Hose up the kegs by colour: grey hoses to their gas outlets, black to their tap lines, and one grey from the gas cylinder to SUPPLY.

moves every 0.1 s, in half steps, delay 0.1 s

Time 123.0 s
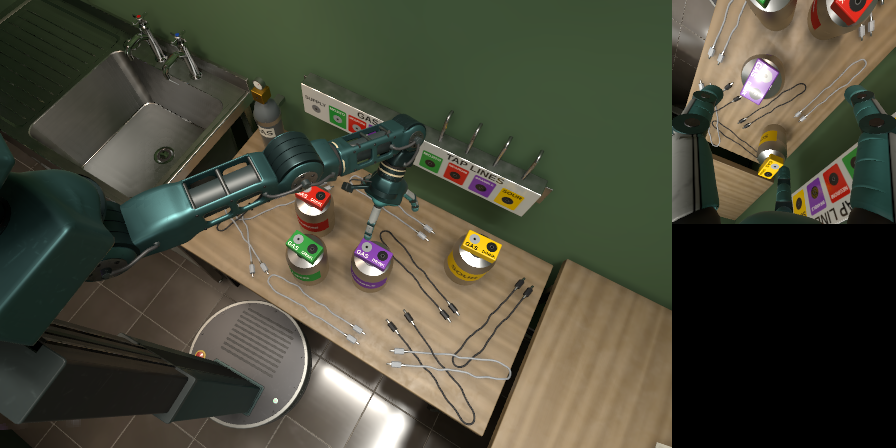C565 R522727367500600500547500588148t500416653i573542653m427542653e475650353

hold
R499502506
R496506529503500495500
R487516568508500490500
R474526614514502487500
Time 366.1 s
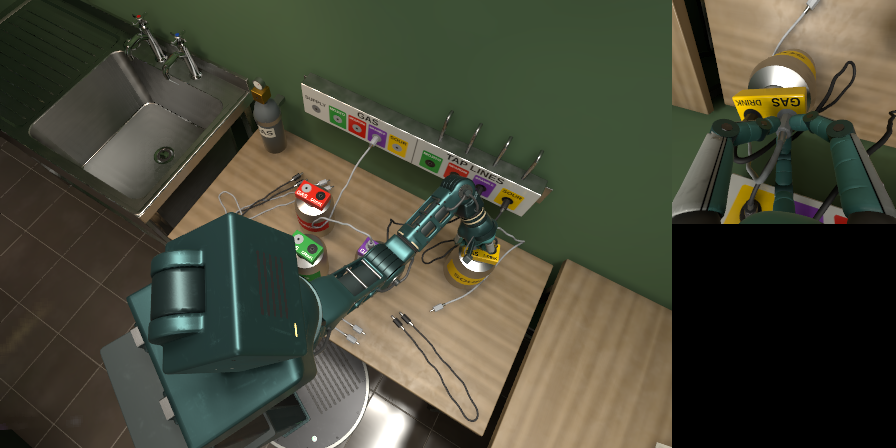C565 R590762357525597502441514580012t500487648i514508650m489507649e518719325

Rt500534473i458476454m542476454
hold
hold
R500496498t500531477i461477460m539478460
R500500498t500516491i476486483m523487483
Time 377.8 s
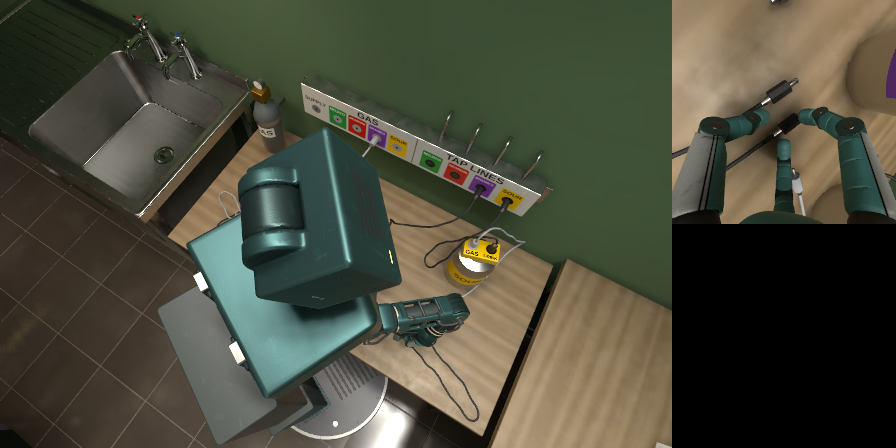C565 R546812310473591530532480593039t500472653i524514653m476514653e507733298

R531470502t500502499i499499499m502499499
R527476501t500518492i478487488m522487488
R518484500t500502500i498499500m502499500
Rt500508497i489494495m511494495
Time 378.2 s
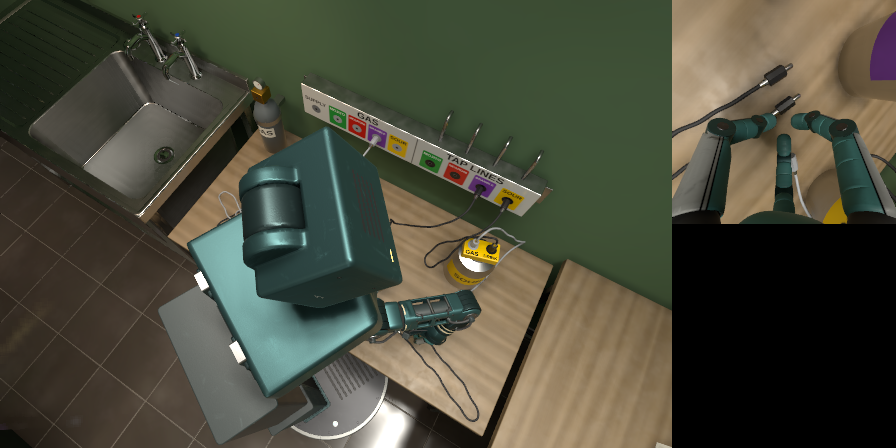C565 R552807310473591530532480593010t500485649i511506648m489506648e510733298

Rt500493504i509505505m491505505
hold
hold
R491514504
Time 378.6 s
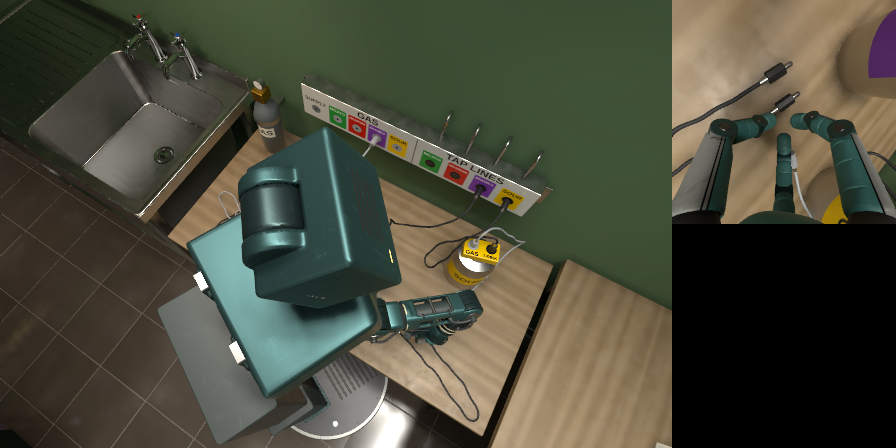C565 R552806310472591530532480593023t500480652i517510652m483510652e511733298

R481526508
R477530509
R481528506500498500500
R488528502
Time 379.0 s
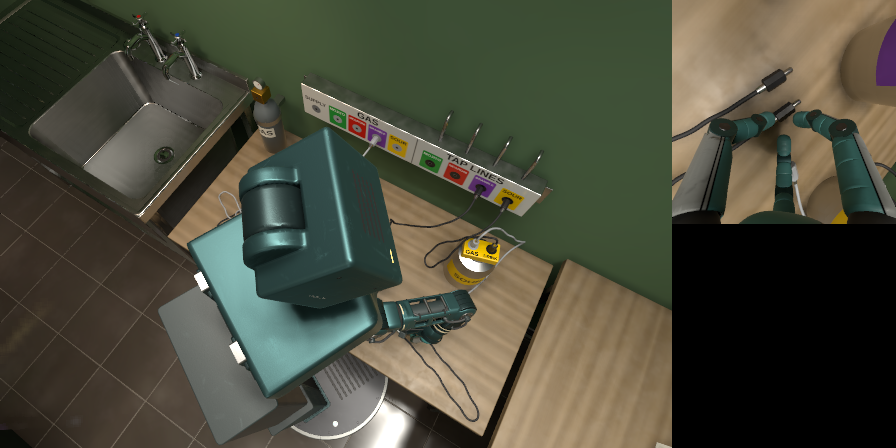C565 R549811311472591530532480593026t500479653i518511652m482511653e510733298

R496530501
R502528500
R500524500
R495520503
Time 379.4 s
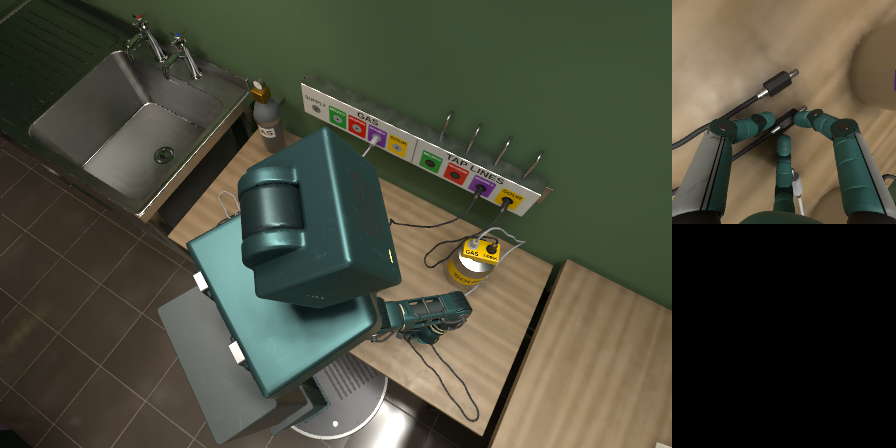C565 R549816311472591530531479593028t500479653i521512652m482511653e512732299

R489516506i497499501
R486514509
R484514511
R489514508498500500500i497498503
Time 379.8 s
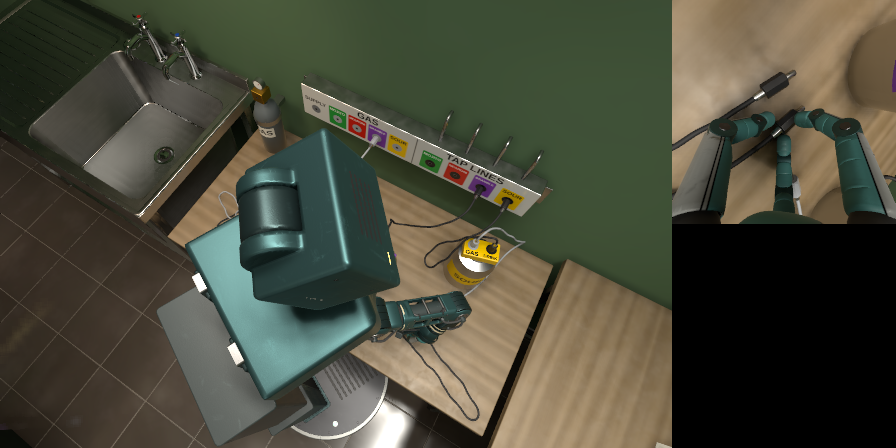C565 R547816313471591531531479592028t500479653i522513652m482511653e511732299

R495510505502500502500t500502500i500500501m502499500
R496510503507500507500t500504501i501501500m504498500
R496510503513500514500
R498510502518500519500m503498501
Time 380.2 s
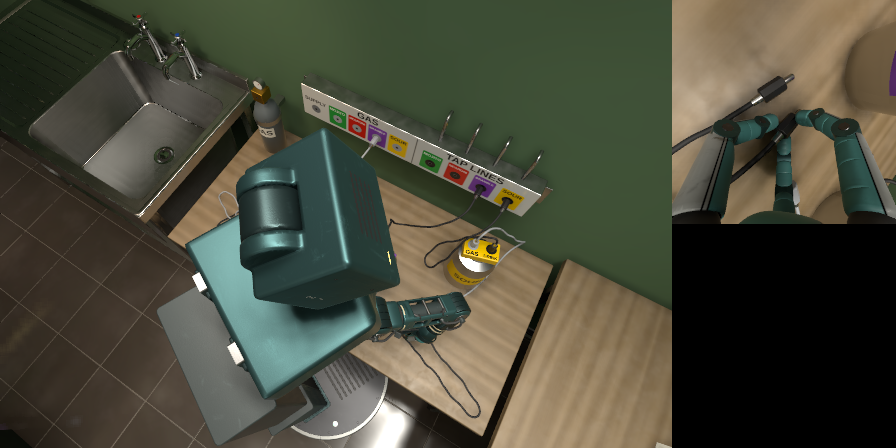C565 R547817313468589533532477592023t500484652i522513653m485509652e512732299

R498510502523500522500t500501499i492496497m503498498
R498512500525500523500t500504497i487492494m508496495
R498510500525500523500t500508496i484491492m512494493
R498506500517500515500t500507497i488493495
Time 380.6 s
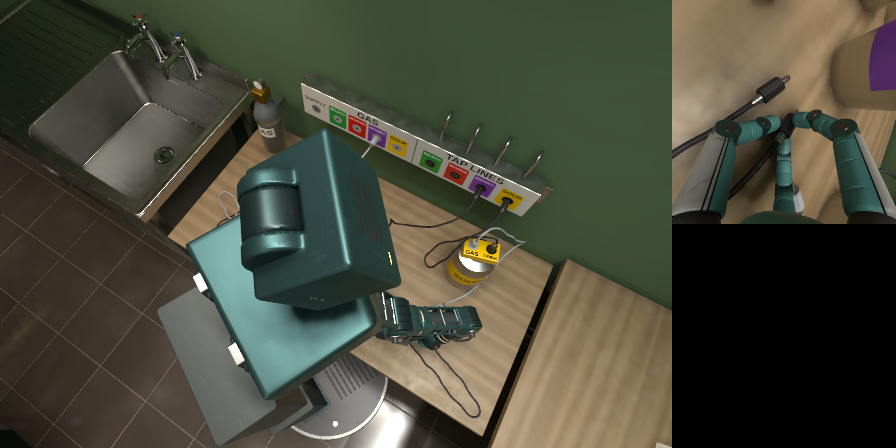C565 R547817313455576546536468588017t500486650i517510651m486508651e524729298

R496504503i490494496m511494495
Ri491495496
hold
Rt500511495i485492492m516490491
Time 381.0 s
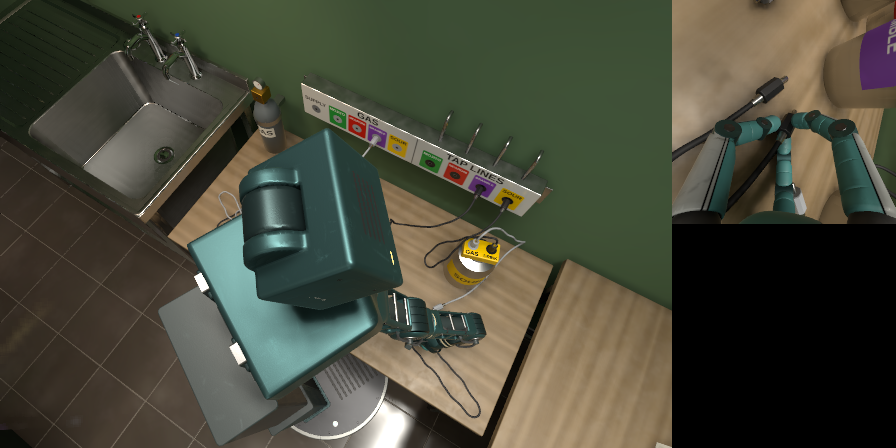C565 R547817313452572550538465586016t500486650i517510651m487508651e532725297

R496498503t500524485i470483478m531482475
R496492503t500535472i457475457m543475453
R498482502i458476458m542475454
R500474500t500530478i463479467m537478464
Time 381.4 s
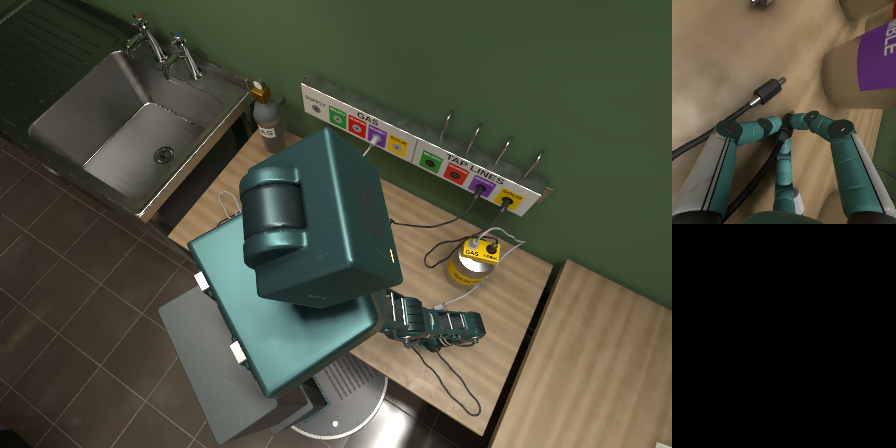C565 R546816314452572550538465586012t500488649i515509651m488507650e530726297

R500470500t500525483i467481474m533480471
R500472498m533480470
R500482500m533479470
hold
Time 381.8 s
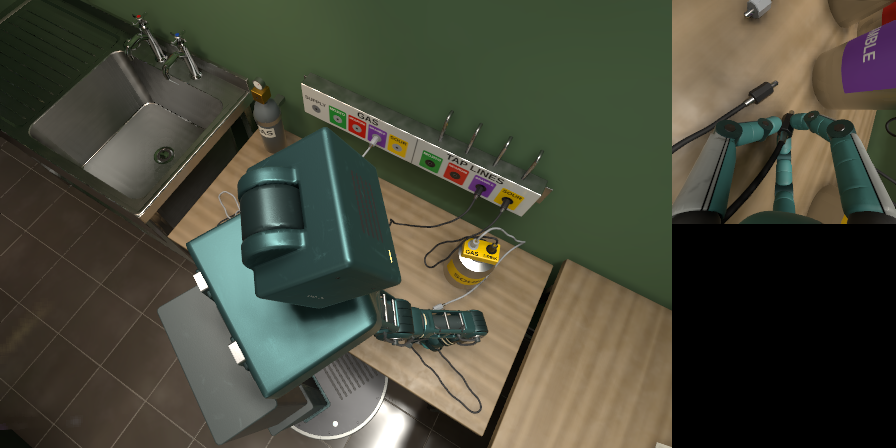C565 R546810313452572550538465586013t500488649i515509651m488507650e524729297

Rm533479470
Rm533479470
Rm533479470
Rm533479470
Rm533479470
R505494497502502491500t499526483m533479470
R517486492504504481500t499526483m533479470
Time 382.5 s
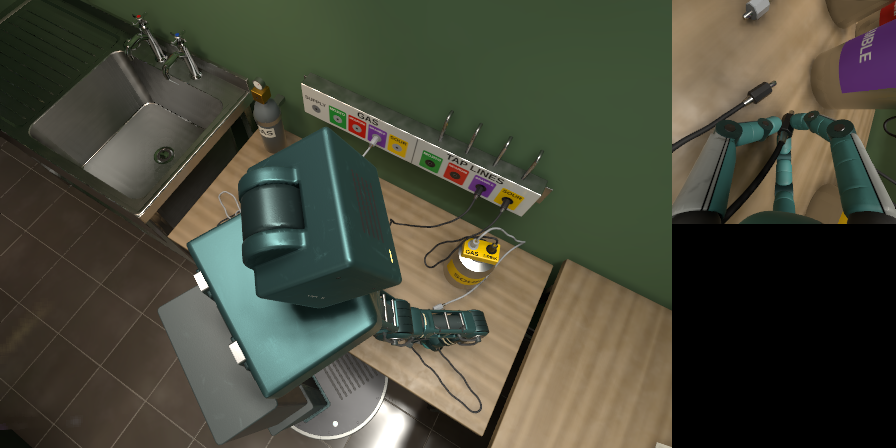C565 R546810313452572550538465586013t500488649i515509651m488507650e524729297

R522470489508506468500t499526483m533478470
R523454485510506459500t499526483i467482474m533478470
R519440484509506455500t499528481i465480471m535477467
R513424483508504451500t499531477i462478465m538475460
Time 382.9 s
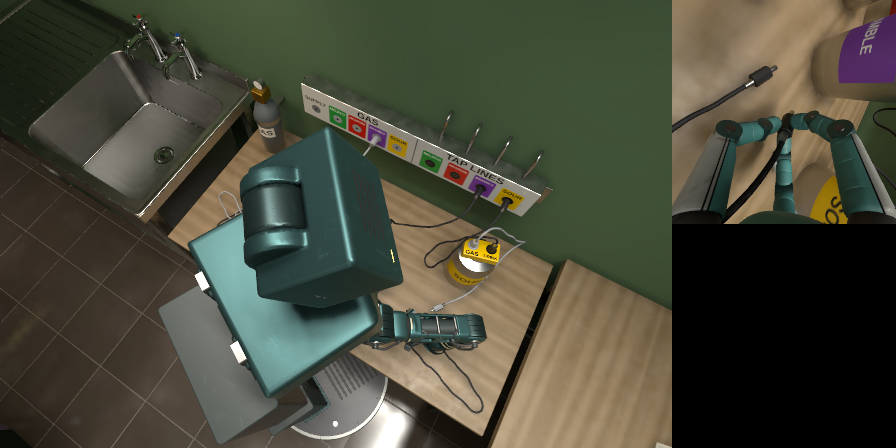C565 R551805312469577555532454583013t500488650i515509651m488507650e511733295

R507410482506504452500t499534472i459476458m541474453
R499418486504502460500t499535470i457476455m542473450
R496440491501502473500t499535471m542473451
R497470496501500485500t499535471m542473450
